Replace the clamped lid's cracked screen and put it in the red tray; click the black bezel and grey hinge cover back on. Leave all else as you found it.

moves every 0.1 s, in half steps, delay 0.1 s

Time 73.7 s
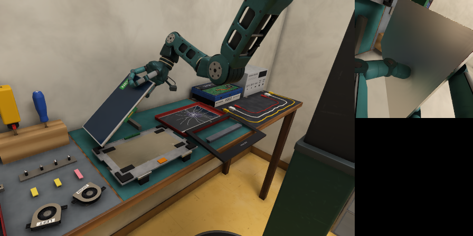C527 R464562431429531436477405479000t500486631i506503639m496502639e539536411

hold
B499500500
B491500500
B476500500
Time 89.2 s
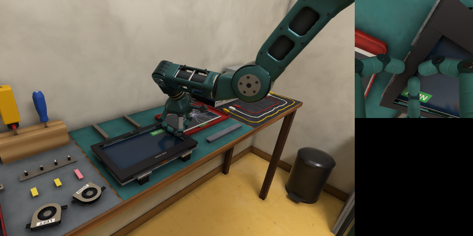C527 R505602422498600497426496433021t500476635i514508636m486508636e550535379

R500504500502502500500
R500502502
R502502501
R503504503
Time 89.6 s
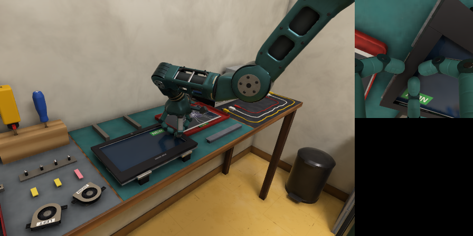C527 R505603422498600498425497433021t500476635i514508636m486508636e550535379

R502506501499500502500
R500506500
hold
hold
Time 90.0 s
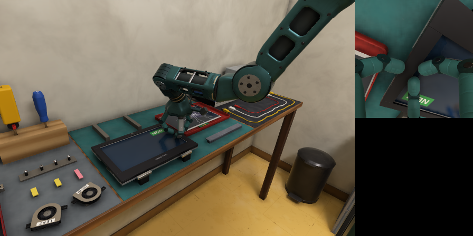C527 R506604423497600497425496433021t500476636i514508636m486508636e550535379

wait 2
R500500500
Rt500501500i501501499m499501499
Rt500496500i508505500m492504500
Rt500493501i512507501m488507501
Rt500492501i512507501m488507501
Rt500495501
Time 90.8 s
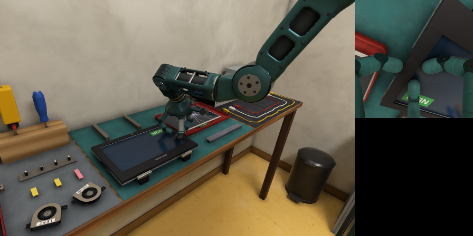C527 R506604423497600497425496433040t500470636i524514636m476514636e550535379

R500496498t500498500
R492478494
R482462484
R461466466501500498500
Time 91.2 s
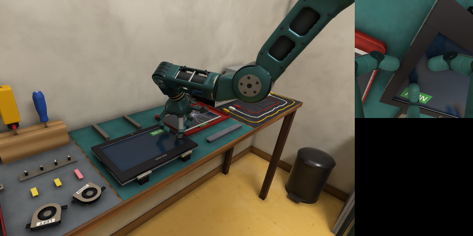C527 R504600421497600497426496433047t500468636i527516636m473516636e550535378

R440480449503500495500
R430490439
R430494439501500498500
R450496456501500498500
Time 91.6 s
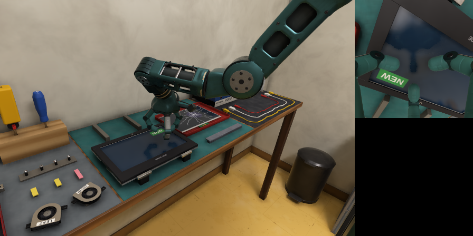C527 R491597410499600499425499433047t500468636i527516636m473516636e540531376

R473496476
R492498492
hold
hold
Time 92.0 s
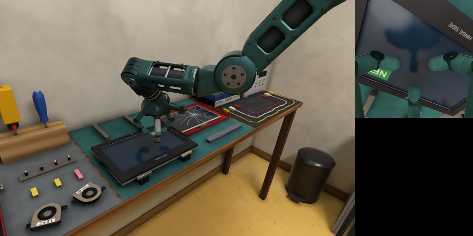C527 R488597407500600500425500433047t500468636i527516636m473516636e536529375

Ri500500501m500500501
Rt500490506i508505506m492505506
Rt500465512i530517513m470517513
Rt500443507i553531507m447531507
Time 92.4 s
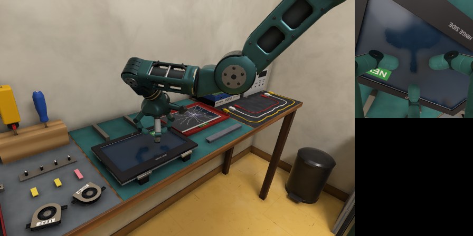C527 R487597407500600500425500433067t500457643i536521643m464521643e537529375

Rt500438495i558533495m442533495
Rt500458489i542524488m458524488
Rt500477489
Ri507504495m493504495
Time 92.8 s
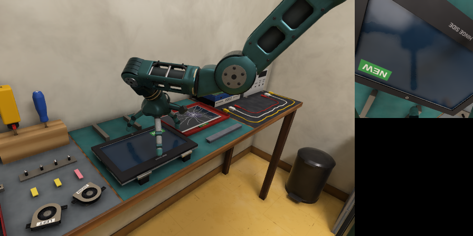C527 R488597407500600500425500433148t500396638i593554639m407554639e537529375

hold
R500502500t500502502i498499501m502499501
R500510500t500506504i494496504m506496504
R500520500t500502502i498499501m502499501
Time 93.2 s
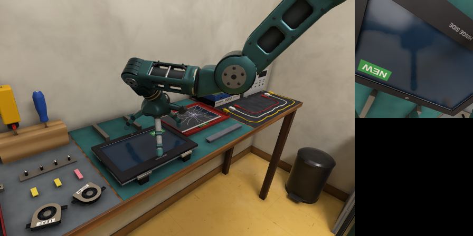C527 R488598407500600500425500433148t500395637i593553639m407553639e536529375

R500524500t500505503i492496505m508496505
R500524500t500513507i482490510m518490510
R500522500t500499500i501501499m499501499
R500522500
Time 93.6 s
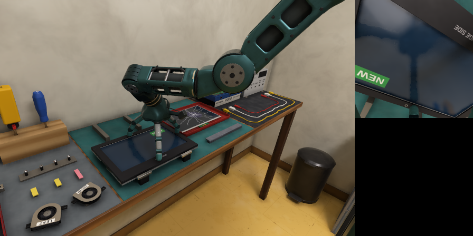C527 R487602407500600500426500433148t500403642i584549644m416548644e535529375

R502526500t500491495i509505494m491505494
R500528500t500494496i506504495m493504495
R501532498t500497498i504502497
R503538497
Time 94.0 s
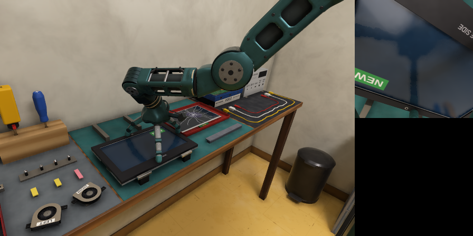C527 R487604407499600499426499433148t500392636i592553639m408553639e534528376

hold
Rt500501501
Rt500504503i496498503m504498503
Rt500509506i489494507m511494507
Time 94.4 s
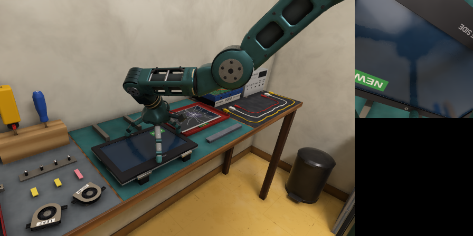C527 R487604407499600499426498433148t500392635i593554638m408553638e534527376

R503530495t500511507i486492509m514492509
R501512498t500508506i490494507m509495507
R501490498t500503502i498499502m502499502
R501468496t500499499i503502498m497502498
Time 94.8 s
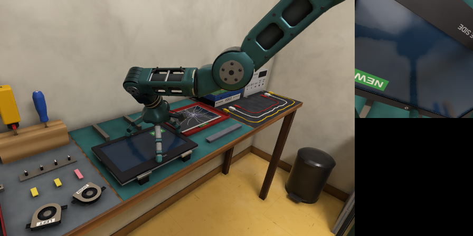C527 R487603407499600499426498433148t500394637i591552640m409553640e534528376

R501454496i506503496m495503496
R503462497m495503496
hold
R502498501
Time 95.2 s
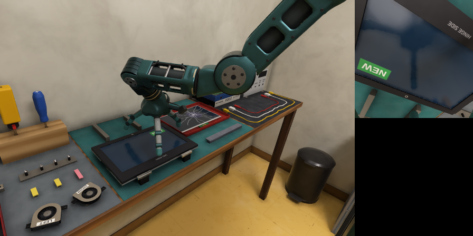C527 R488596406500600500426500433148t500392635i595555637m406554637e537530375

hold
hold
hold
hold
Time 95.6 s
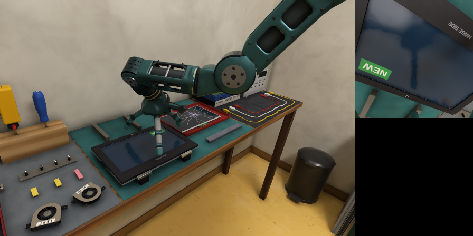C527 R487596407500600500425500433148t500392635i595555637m406554637e537529375

Rt500503503i497498503m503498502
Rt500511509i490494508m509495508
Rt500518514i483490513m517490512
Rt500520514i481489513m518489513
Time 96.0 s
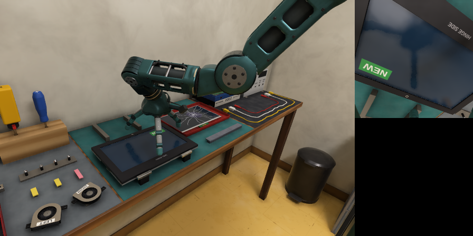C527 R488596407500600500425500433148t500401643i587550644m413550644e537529375

Rm514492509
Rt500508504
hold
hold
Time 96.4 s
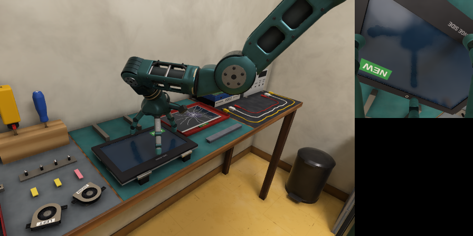C527 R488596407500600500425500433148t500416652i574543652m426543652e537529375

R524498513502494501500t500503500i497498500m503498500
R547498524507488502500t500508500i492495500m508496500
R561498531507486502500t500511500i490494500m510494500
R561498531507488504500t500510500i490494500m510494500
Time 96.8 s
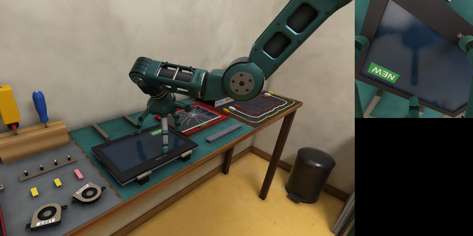C527 R495596411498600503430501429136t500424653i566538653m434538653e545534374

R561498532507488504500t500508500i490494500m510494500
R559500531509488504500t500506500i490494500m510494500
R557498531509488502500t500505500i490494500m510494500
R558498529507488502500t500506500i490494500m510494500
